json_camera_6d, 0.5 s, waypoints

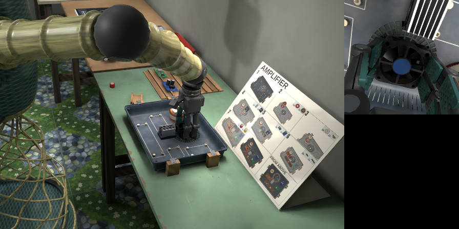R 50 48 1362, -8 83 56, -37 -55 75, 59. Base. Camera 822, 8 -83 -55
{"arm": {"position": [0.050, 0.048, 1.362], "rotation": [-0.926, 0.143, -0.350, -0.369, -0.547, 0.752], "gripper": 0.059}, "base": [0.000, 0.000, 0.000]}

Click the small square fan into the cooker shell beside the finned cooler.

{"arm": {"position": [0.050, 0.048, 1.363], "rotation": [-0.927, 0.138, -0.348, -0.365, -0.544, 0.756], "gripper": 0.069}, "base": [0.000, 0.000, 0.001]}
